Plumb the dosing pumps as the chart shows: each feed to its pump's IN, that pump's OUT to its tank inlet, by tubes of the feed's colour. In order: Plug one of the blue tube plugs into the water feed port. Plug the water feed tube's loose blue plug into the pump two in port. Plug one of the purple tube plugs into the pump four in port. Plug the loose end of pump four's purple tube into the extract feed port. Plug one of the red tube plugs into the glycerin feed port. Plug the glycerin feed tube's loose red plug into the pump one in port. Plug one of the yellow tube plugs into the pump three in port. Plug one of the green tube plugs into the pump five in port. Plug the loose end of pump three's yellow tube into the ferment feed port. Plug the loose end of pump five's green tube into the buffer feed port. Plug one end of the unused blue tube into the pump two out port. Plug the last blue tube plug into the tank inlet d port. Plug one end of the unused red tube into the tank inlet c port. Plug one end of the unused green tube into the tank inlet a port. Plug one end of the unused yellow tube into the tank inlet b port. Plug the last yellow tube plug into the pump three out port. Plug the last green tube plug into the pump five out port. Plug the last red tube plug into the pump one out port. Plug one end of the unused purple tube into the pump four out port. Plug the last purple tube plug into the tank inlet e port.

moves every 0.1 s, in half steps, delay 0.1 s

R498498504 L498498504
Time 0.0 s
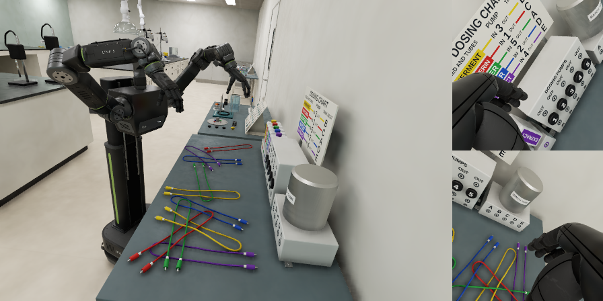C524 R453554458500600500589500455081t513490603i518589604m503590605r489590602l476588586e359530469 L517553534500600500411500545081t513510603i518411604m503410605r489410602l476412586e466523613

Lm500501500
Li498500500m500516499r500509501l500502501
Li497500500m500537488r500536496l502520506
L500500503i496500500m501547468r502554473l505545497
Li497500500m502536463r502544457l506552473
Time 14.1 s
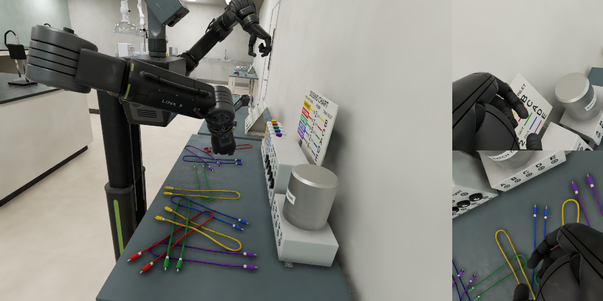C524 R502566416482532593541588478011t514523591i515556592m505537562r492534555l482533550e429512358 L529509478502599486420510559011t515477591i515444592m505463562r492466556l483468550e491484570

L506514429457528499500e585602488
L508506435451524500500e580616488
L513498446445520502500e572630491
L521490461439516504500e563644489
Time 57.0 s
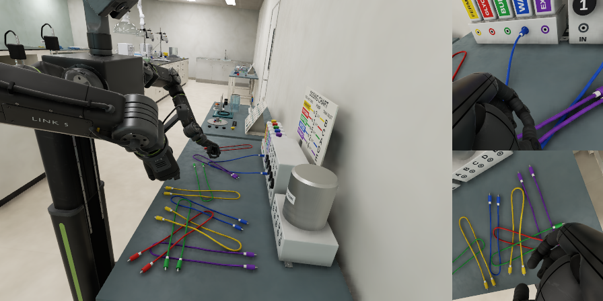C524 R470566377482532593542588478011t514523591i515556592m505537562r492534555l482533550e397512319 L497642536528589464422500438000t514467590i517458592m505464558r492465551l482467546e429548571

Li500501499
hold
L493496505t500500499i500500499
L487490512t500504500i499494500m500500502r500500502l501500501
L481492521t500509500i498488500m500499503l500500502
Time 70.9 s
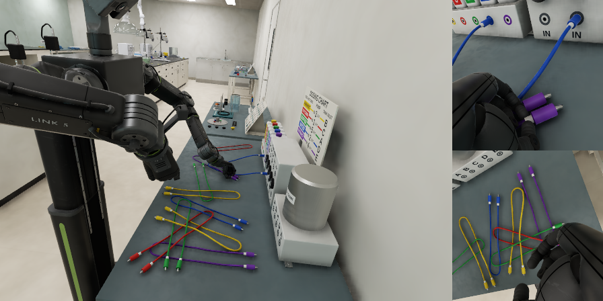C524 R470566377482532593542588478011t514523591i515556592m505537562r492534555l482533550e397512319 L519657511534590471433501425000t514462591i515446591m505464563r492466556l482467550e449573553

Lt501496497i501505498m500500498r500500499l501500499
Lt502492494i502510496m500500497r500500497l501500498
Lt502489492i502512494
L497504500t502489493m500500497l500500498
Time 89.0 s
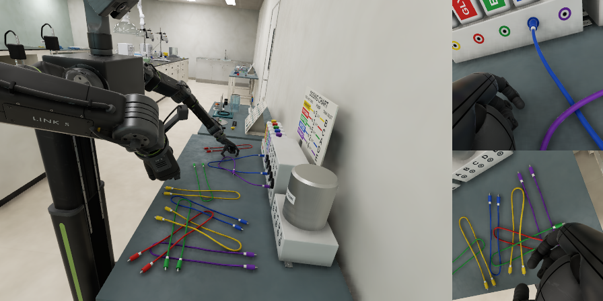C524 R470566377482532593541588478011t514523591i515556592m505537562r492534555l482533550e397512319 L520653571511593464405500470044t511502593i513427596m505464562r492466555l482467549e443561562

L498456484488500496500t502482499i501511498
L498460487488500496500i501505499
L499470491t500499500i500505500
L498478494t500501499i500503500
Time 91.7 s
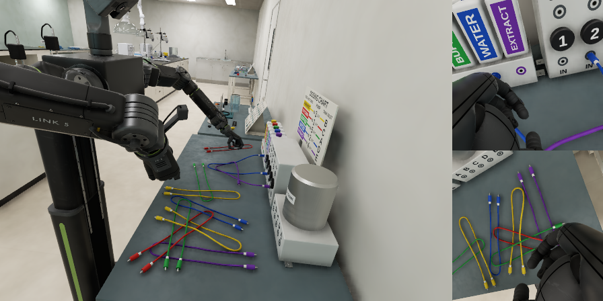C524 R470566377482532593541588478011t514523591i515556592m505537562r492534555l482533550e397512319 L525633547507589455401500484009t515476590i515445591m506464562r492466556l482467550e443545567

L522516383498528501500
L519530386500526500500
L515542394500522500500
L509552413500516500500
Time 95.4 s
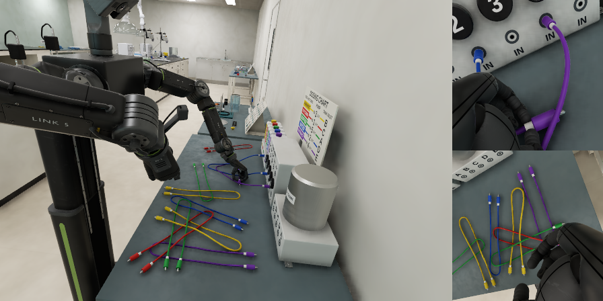C524 R470566377482532593542588478011t514523591i515556592m505537562r492534555l482533550e397512319 L530656504500595469400500499001t514472591i515453592m506464562r492466556l482467550e468557546

Lt500495500i500500499
Lt500499499i500502499
Lt500496497i501505497m500500499r500500499l501500499
Lt501495496i502508496m500500497r500500497l501500498
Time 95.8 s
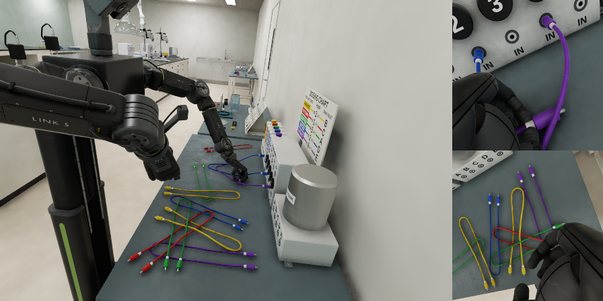C524 R470566377482532593541588478011t514523591i515556592m505537562r492534555l482533550e397512319 L530656504500595469400500499000t514470591i515454592m506464562r492466556l482467550e468557545

hold
Lt500495498m500500497l501500498
Lm500500497r500500498l500500498
L498500501r500500498
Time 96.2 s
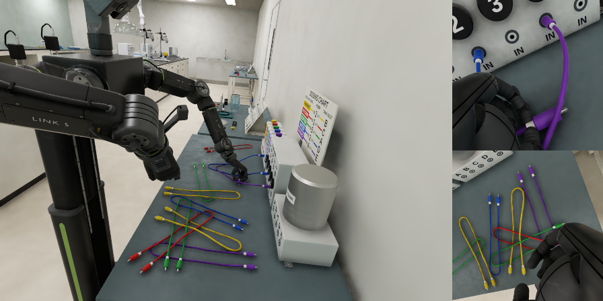C524 R470566377482532593541588478011t514523591i515556592m505537562r492534555l482533550e397512319 L530656504500595469400500499000t515470590i518456591m506463559r492466553l483467548e468557545

Lt500494497m500500497r500500498l500500498
Lr500500498l500500498
Lt500493497i499506496m500500497r500500498
L497496507i499507496r500500498l500499498
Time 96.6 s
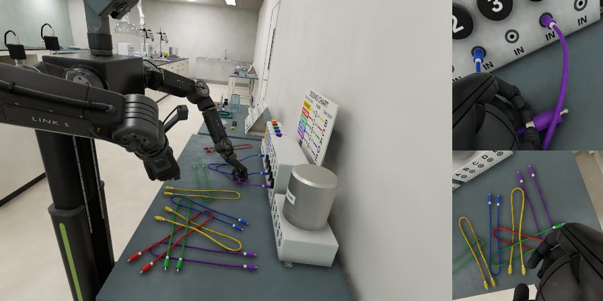C524 R470566377482532593541588478011t514523591i515556592m505537562r492534555l482533550e397512319 L530656504500595469400500499000t515470590i518456592m506463556r492466551l482467546e468557545

L499490516r500500498
L498484528m500499499r500499498l500499498
L498480536m500499499
L496472535l500499499
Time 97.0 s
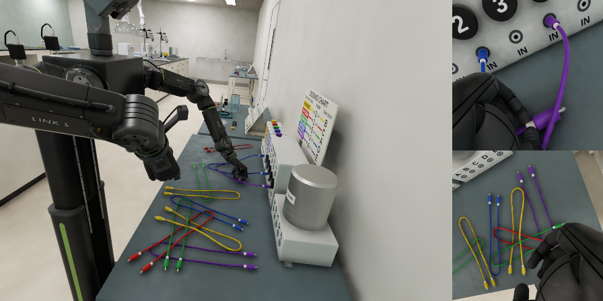C524 R470566377482532593541588478011t514523591i515556592m505537562r492534555l482533550e397512319 L530655506500595469400500499000t515470590i516456592m506463554r492466549l482466544e467556547

L497460527r499499499
L498440518
L499422508
L498424504r500499499
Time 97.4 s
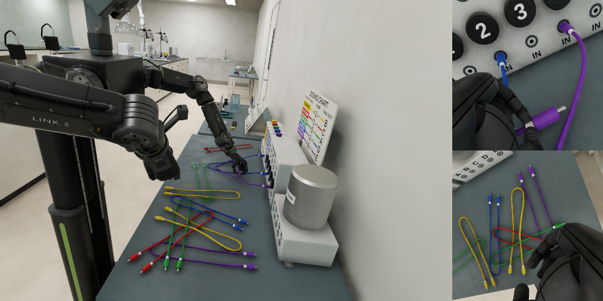C524 R470566377482532593542588478011t514523591i515556592m505537562r492534555l482533550e397512319 L530649511501595469400500499000t515470590i516456592m506462553r491465547l482465543e465551551

L498438501t501491496i502509495e495450513
L498450501t501490495i502510494e494462509
L498458501t500494497i501506496e493472510
L498468501i501506497
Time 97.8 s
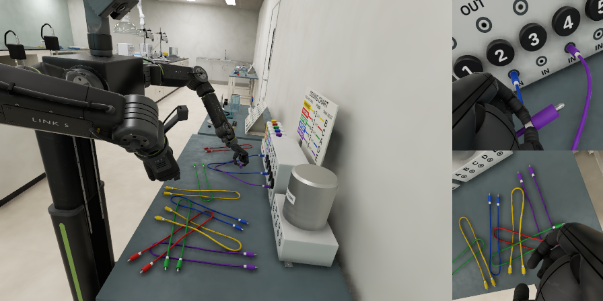C524 R470566377482532593541588478011t514523591i515556592m505537562r492534555l482533550e397512319 L530637512501595469400500498000t515470590i516456592m506462553r491464547l482465543e464541553

hold
hold
hold
hold
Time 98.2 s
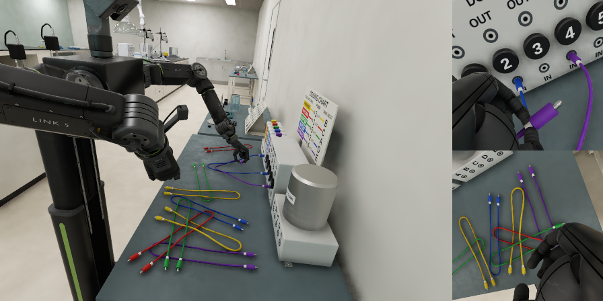C524 R470566377482532593541588478011t514523591i515556592m505537562r492534555l482533550e397513319 L530634512501595469400500499000t515470590i516456592m506462553r491464547l482465543e463538554

B501503500
B503512500
L498500501 B507524500
B511537500
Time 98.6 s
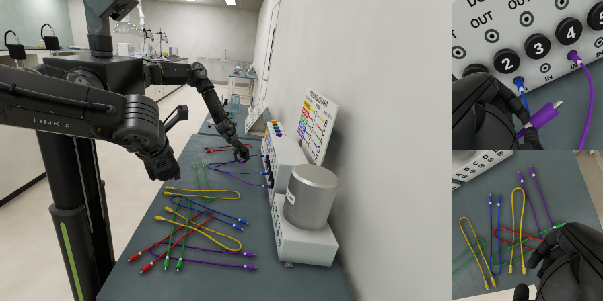C524 R470566378482532593542588478011t514523591i515556592m505537562r492534555l482533550e397513321 L530633513501595469400500499000t515470590i516456592m506462553r491464547l482465543e464538556

B514547500
B515554500
B516557500
B517558500
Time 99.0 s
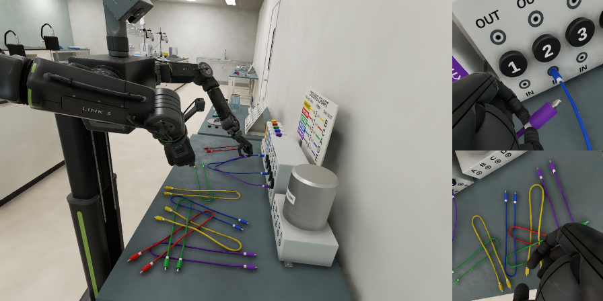C524 R477566398482532593541588478011t514523591i515556592m505537562r492534555l482533550e405513340 L537634533500595469400500499000t515470590i516456592m506462553r491464547l482465543e471538575

B517556500
B515551500
B512543500
B509533500
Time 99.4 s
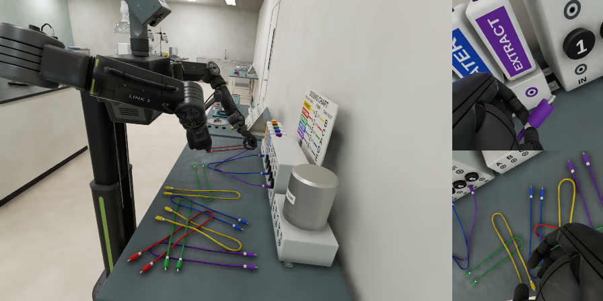C524 R486566423482532593541588478011t514523591i515556592m505537562r492534555l482533550e413513364 L546634557500595469400500499000t515470590i516456592m506462553r491464547l482465543e480538599

B506521500
B503509500
hold
hold
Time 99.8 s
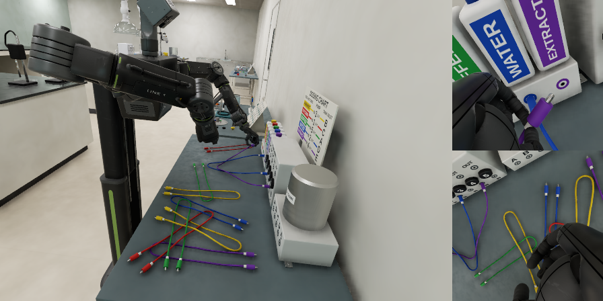C524 R489565433482532593541588478011t514523591i515556592m505537562r492534555l482533550e416513374 L549634567500595468400500499000t515470590i516456592m506462553r491464547l482465543e483538609

Lt500493497
Li501507496
hold
hold
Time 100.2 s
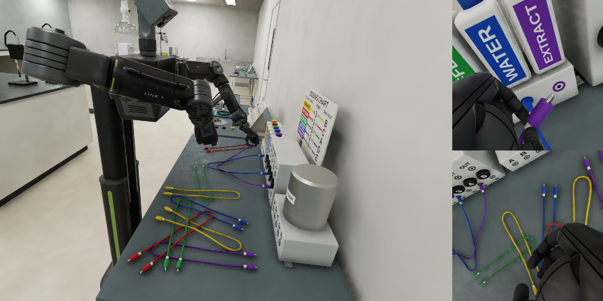C524 R489566431482532593542588478011t514523591i515556592m505537562r492534555l482533550e416513374 L549633565501595469400500499000t515470590i516456592m506462553r491464547l482465543e483538609

hold
hold
L491496491500494500500
L485496489500484503500
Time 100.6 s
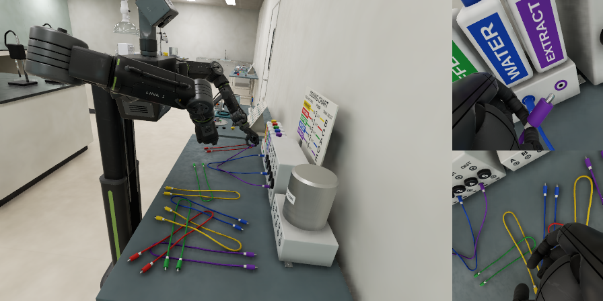C524 R489566432482532593541588478011t514523591i515556592m505537562r492534555l482533550e416513374 L549634566500595469400500499000t515470590i516456592m506462553r491464547l482465543e483538609

L480498485500472503500e495510503
L478498483499464506500t500492497e492518506
L477498482499458506500t501491496i502508495e489526508
L477498482499456506500t501490495i502510494e490526507
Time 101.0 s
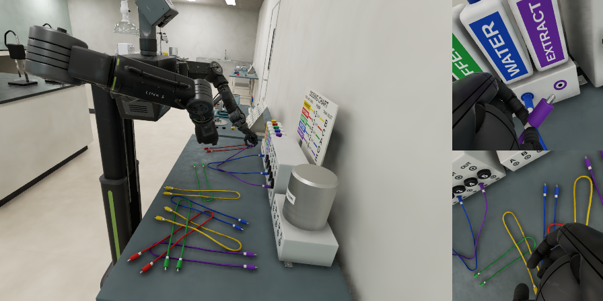C524 R489566432482532593541588478011t514523591i515556592m505537562r492534555l482533550e416513374 L547633564503595469401498485000t515470590i516456592m506462553r491464547l482465543e482539610

L479500481497456507500t501489494i502511493e496532501
L482500481496456505500t501488493e501534494
L484502482496456505500i502512492e503532493
L484502482496456505500
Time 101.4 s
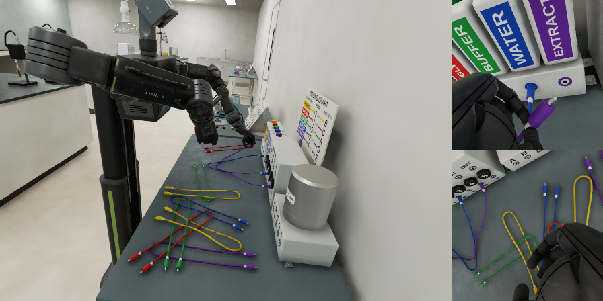C524 R489566432482532593541588478011t514523591i515556592m505537562r492534555l482533550e416513374 L544633560508595469409494460000t515470590i516457592m506462553r491464547l482465543e481544610

L487504482496454505500
L489506481496454505500t501489494i502510493
L492508481496456505500t501490495i502509494
L494510482495456503500t500494497i501506496
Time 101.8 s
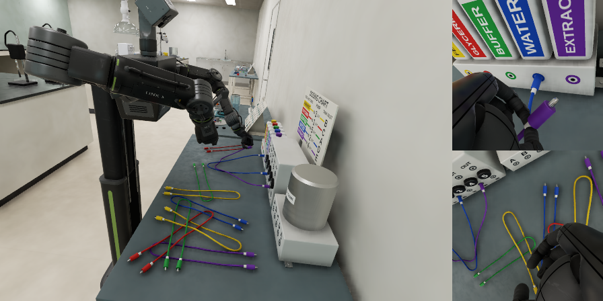C524 R489566432482532593541588478011t514523591i515556592m505537562r492534555l482533550e416513374 L542634557513594470423490437000t515470590i516457591m506462553r491464547l482465543e483549608

L498512484495456503500t500494498i501506497
L502516486495454503500e529522462
L505518487495454503500e530522459
L508520487495456503500e527520461
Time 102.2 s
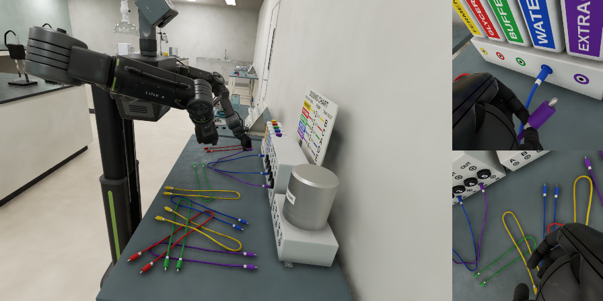C524 R489566432482532593541588478011t514523591i515556592m505537562r492534555l482533550e416513374 L542636554519594471443487419000t515470591i516456592m506462553r491464547l482465543e487552603

L511522487494456502500e525522460
L515524490494456502500e526520457
L519530492494454502500e527522451
L523532491496456501500e524528448
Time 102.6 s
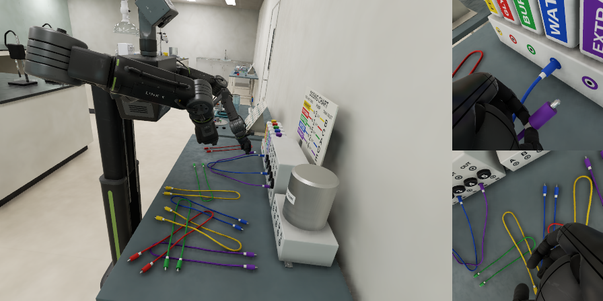C524 R489566432482532593541588478011t514523591i515556592m505537562r492534555l482533550e416513374 L544640552525593474466483407000t515470591i516456592m506462553r491464547l482465543e492556596

L527532493496462501500t501492496i502507495e520528452
L527532493497470500500t501491496i502508495e516528454
L525530497497482500500t501490495i502509494
L520526498t501489494i502510493
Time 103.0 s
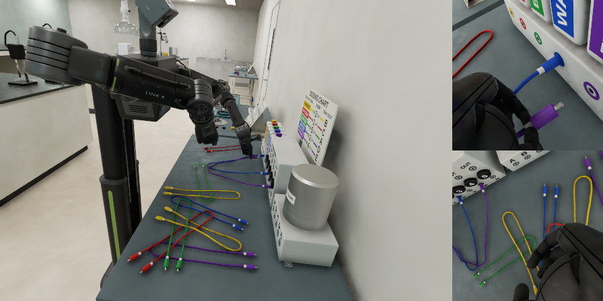C524 R489566432482532593541588478011t514523591i515556592m505537562r492534555l482533550e416513374 L549646551529593478489480403000t515470591i516456592m506462553r491464547l482465543e495560588

L513516501t501490495i502509494
L506506501t500494498i501506497
hold
hold
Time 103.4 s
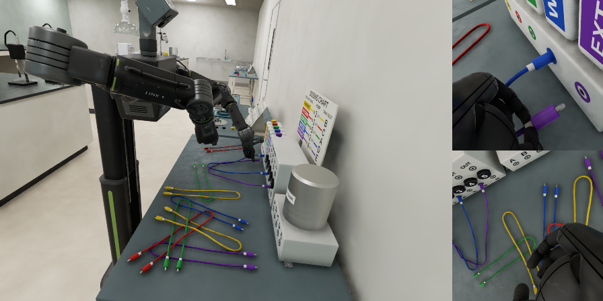C524 R489566432482532593541588478011t514523591i515556592m505537562r492534555l482533550e416513374 L552650550530593478492479402000t515470590i516456592m506462553r491464547l482465543e496563584

hold
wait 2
L498500504
hold
hold
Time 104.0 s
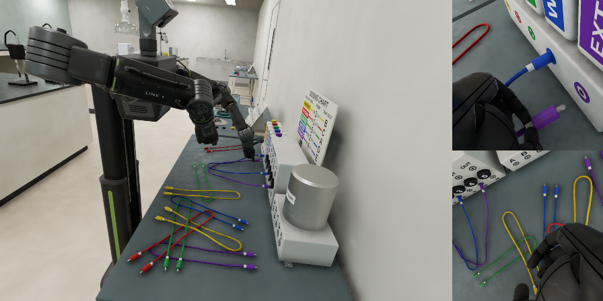C524 R489566432482532593541588478011t514523591i515556592m505537562r492534555l482533550e416513374 L552650550531593478492479402000t515470591i516456592m506462553r491464547l482465543e496563584

hold
L507496503
L514494502
L518492502
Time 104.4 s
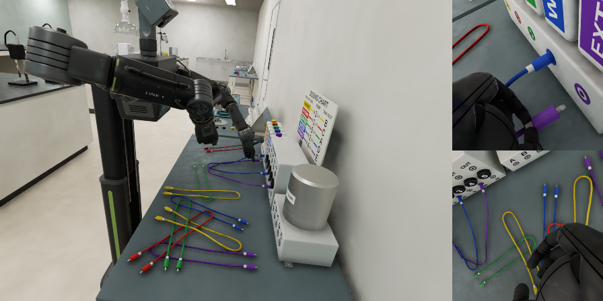C524 R489566432482532593541588478011t514523591i515556592m505537562r492534555l482533550e416513374 L553649551531593478492479402000t515470591i516456592m506462553r491464547l482465543e496563584

L516492501
L510494500
hold
hold
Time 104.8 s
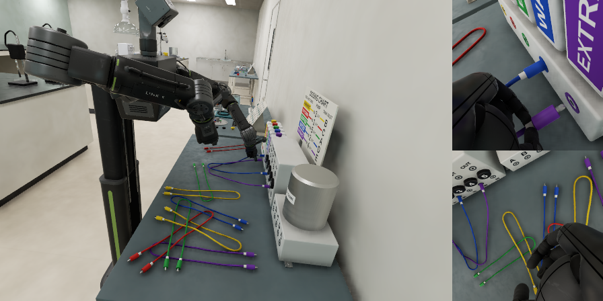C524 R489566432482532593541588478011t514523591i515556592m505537562r492534555l482533550e416513374 L556649551530593478492480402000t515470591i516456592m506462553r491464547l482465543e497563583

hold
L501500502499500498500
hold
L503502500
L506500501499500498500
L510498500499498488500
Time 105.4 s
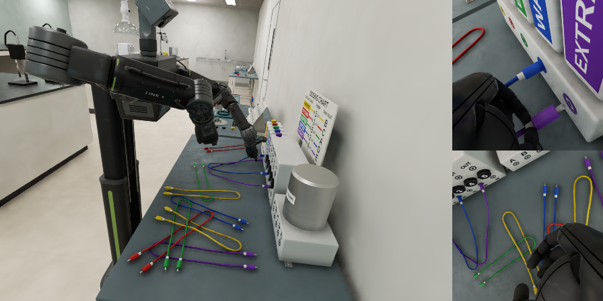C524 R489566432482532593541588478011t514523591i515556592m505537562r492534555l482533550e416513374 L556649551531592478492479403000t515470591i516456592m506462553r491464547l482465543e497563583

L510496500498496480500
L513494501498494477500
L511492502498494477500
L511490502t501493497i502507496
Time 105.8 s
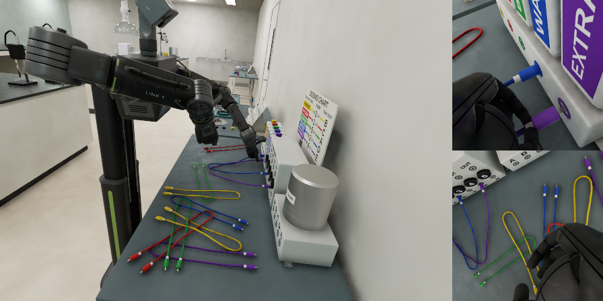C524 R489566432482532593541588478011t514523591i515556592m505537562r492534555l482533550e416513374 L558649551539589478492479403000t514470591i516456592m506462553r491464547l482465543e496564583

Lt502492496i502508495
Lt502491495i501510493
Lt502491496
Lt503491496i503512492
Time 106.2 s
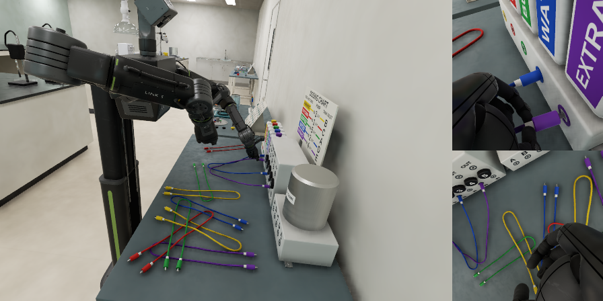C524 R489565432482532593542588478011t514523591i515556592m505537562r492534555l482533550e416513374 L559648551545586478493479402000t513468589i516456592m506462553r491464547l482465543e496564583

Lt503490495i503513491
hold
L504498495
L501498492
